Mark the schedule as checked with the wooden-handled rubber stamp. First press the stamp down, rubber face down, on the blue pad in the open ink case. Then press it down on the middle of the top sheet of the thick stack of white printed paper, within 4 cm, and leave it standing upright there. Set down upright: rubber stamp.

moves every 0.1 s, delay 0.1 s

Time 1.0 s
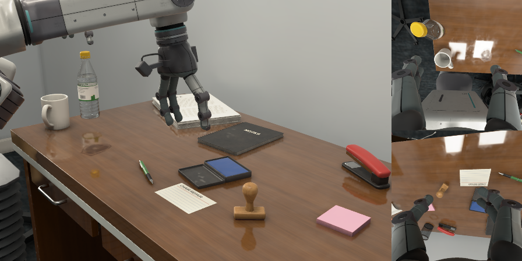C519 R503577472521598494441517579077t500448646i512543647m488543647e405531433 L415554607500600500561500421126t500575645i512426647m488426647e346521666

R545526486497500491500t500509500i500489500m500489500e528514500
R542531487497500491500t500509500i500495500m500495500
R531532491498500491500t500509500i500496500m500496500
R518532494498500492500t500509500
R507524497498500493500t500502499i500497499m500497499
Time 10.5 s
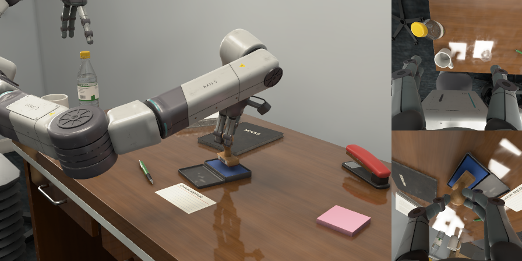C519 R519600521492592539457532416021t500480645i512518646m488520647e449575447 L415553607500600500561500421126t500575645i512426647m488426647e346521666

hold
R498501500t500514494i500489496m500487495
R498507500t500516494i500488496m500486495
R498510499
R498509499
R498508500t500517493i500487495m500486495
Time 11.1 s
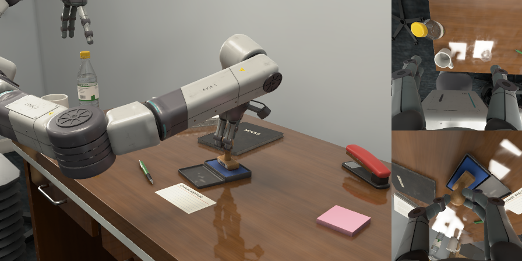C519 R519603521492592539456532416021t500480645i512517646m488519646e448574446 L415553607500600500561500421126t500575645i512426647m488426647e346521666

R499508500t500519492i500486495m500484495
R499508500t500522490i500485494m500483494
Rt500524489
R498509500t500524490
hold
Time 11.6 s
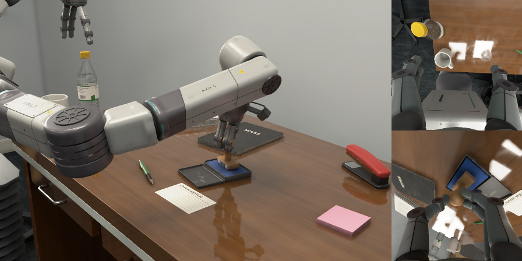C519 R519603521493591540456533416020t500479645i512515645m488517645e448574446 L415554607500600500561500421126t500575645i512426647m488426647e346521665

hold
hold
R499496500
R498491501t500521492i500488496m500486496
R497478505499499500500t500519493i500488496m500487496
R495464510t500517493m500486495
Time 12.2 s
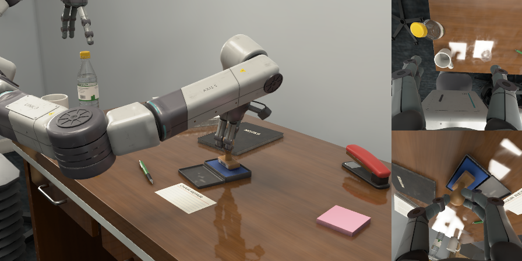C519 R519600521492592539456532416020t500480645i512517646m488519647e450575448 L416554607499600500561500421126t500575645i512426647m488426647e346521665

R493461524t500511496i500491496m500489496
R492469539i500491497m500490497
R492482550m500490496
R491491556t500513496i500490497m500489496
R490497557t500514495i500489496m500487495
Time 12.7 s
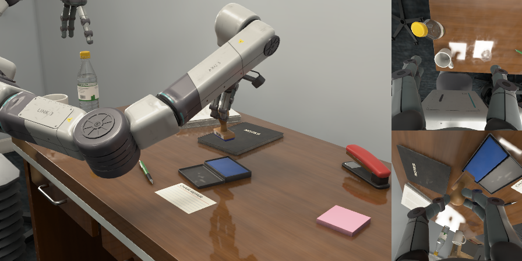C519 R516588538492592538457531415021t500480645i512517646m488519647e461581463 L415553607500600500561500421126t500575645i512426647m488426647e346521666

R490498556t500513496i500490496m500489496
R490498556t500510497i500492497m500491497
R490498556
R491498555500500500500
R491499556
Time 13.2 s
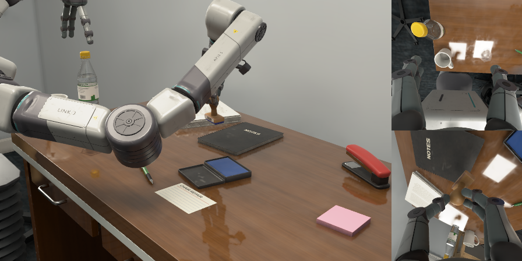C519 R511587571492592538457531415021t500479645i512517646m488519646e469583484 L415553607500600500561500421126t500575645i512426647m488426647e346521665

R490499557
R490498557
R490498557
R490498555t500511496m500490496
R490499556m500491497
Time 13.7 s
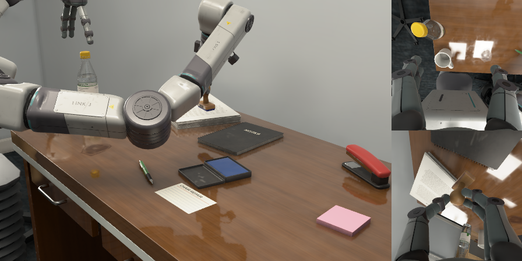C519 R506587600491592538457531415021t500479645i512517646m488519646e472581507 L415553607500600500561500421126t500575645i512426647m488426647e346521665

R490498555499500499500m500490497
R490498555
R490499556t500513495i500491496m500489496
R491503555t500514495i500490496m500488496
R491506552501501500500t500515495i500489496m500487495
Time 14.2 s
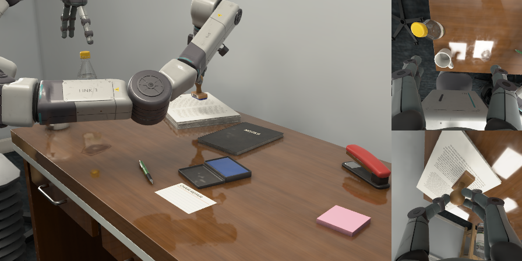C519 R502588629491593537457530415021t500480645i512517646m488519646e469574532 L415553607500600500561500421126t500575645i512426647m488426647e346521665

R492514540
R495520525
R498519510
R498513502
R499506499
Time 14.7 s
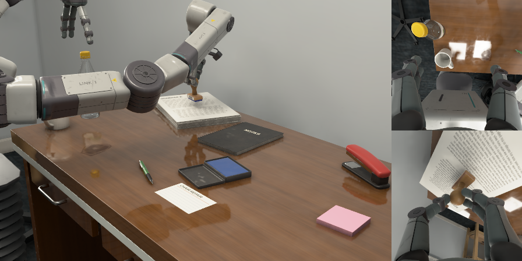C519 R500597642492592537456530415021t500480645i512517646m488519646e465576541 L415553607500600500561500421126t500575645i512426647m488426647e346521665

hold
hold
hold
R498502499t500520492i500484494m500482493
R498509499t500522490i500483493m500481492
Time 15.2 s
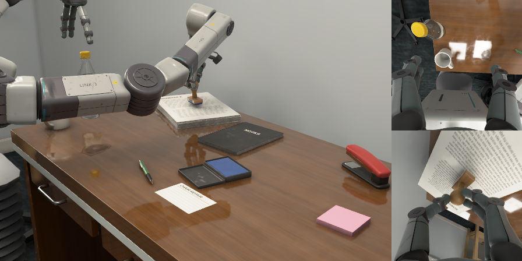C519 R499598642492592537456530415020t500480645i512516646m488518646e465576540 L415553607500600500561500421126t500575645i512426647m488426647e346521665

R499512499
R499510499t500516493i500487495m500485494
R499508499t500516494m500486495
R499509500t500520493i500487495m500485495
R499509500t500523491i500486494m500484494
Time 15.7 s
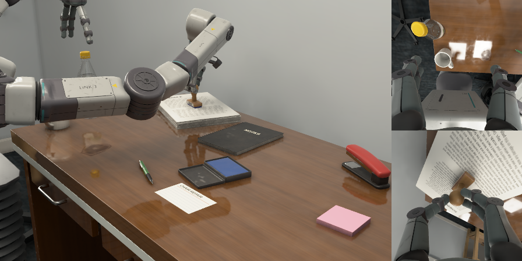C519 R500601642492592538456531416020t500479645i512515645m488517645e465578539 L415553607500600500561500421126t500575645i512426647m488426647e346521665

Rt500524490i500486494
R499510499m500484494
hold
hold
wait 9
R499500500499500500500t500514495i500492498m500491498
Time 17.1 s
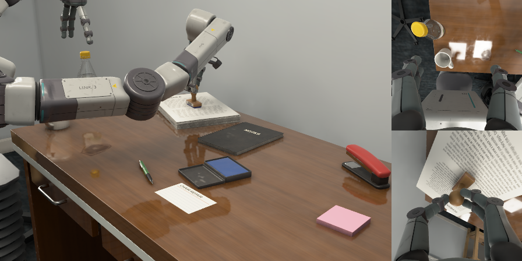C519 R499601642492592539456531416020t500478645i512514645m488517645e466579539 L415553607500600500561500421126t500575645i512426647m488426647e346521665

R499500500498500500500t500501500i500499500m500499500
R499501499t500499500i500501500m500501500
Rt500498500
R499501499t500499500i500502500m500502500
R499499499t500498500i500503500m500502500
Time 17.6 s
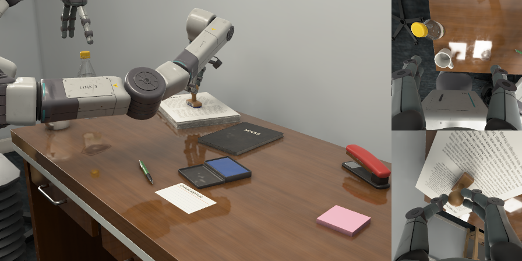C519 R500601642491592537456530415026t500475646i512516645m488519645e465578540 L415553607500600500561500421126t500575645i512426647m488426647e346521665

R499494497t500493499i500511500m500509500
R499487494t500486499i500517501m500518501
R500478491t500487500i500518501m500517501
R500472488t500492500i500513501
R499465483
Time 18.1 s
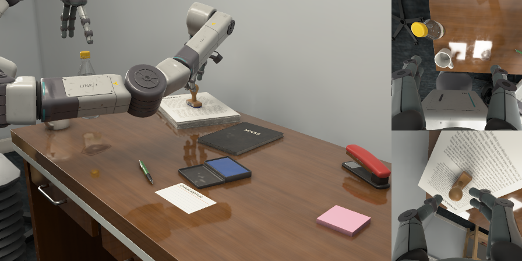C519 R500593638492592537456530415057t500462645i512535646m488536646e466575538 L415553607500600500561500421126t500575645i512426647m488426647e346520665

R496462481
R493466481
R492474484i500501500
R493483489
R495489493
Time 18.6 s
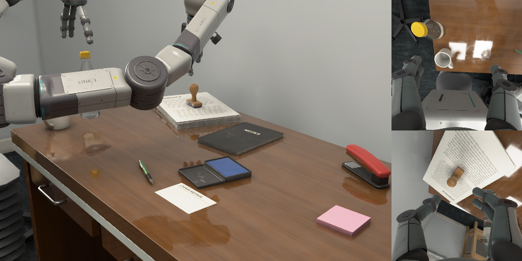C519 R498578630492592537456530415060t500461645i512538647m488538646e468570533 L415553607500600500561500421126t500575645i512426647m488426647e346521665

hold
R498497499
hold
hold
hold
hold
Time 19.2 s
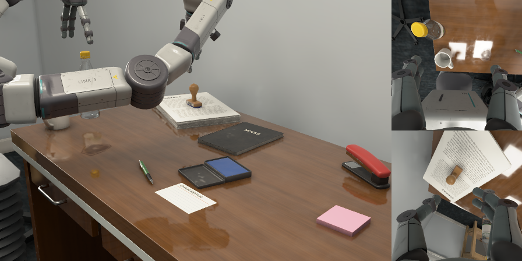C519 R497577629492593537456530415060t500461645i512538647m488538646e468569533 L415553607500600500561500421126t500575645i512426647m488426647e346521665

R499500499
hold
R499500500
hold
hold
hold
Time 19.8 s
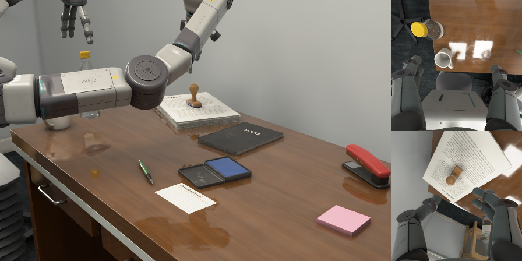C519 R497578629491593537456530415060t500461645i512538647m488538646e468570533 L415553607500600500561500421126t500575645i512426647m488426647e346521665

hold
hold
hold
hold
hold
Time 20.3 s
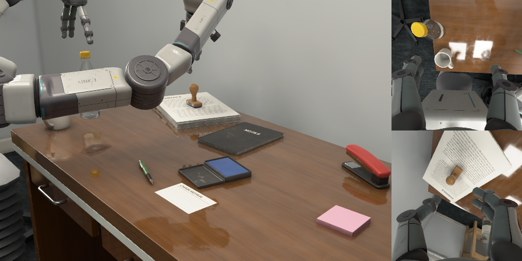C519 R497578629491593537456530415060t500461645i512538647m488538646e468570533 L415553607500600500561500421126t500575645i512426647m488426647e346521665

done
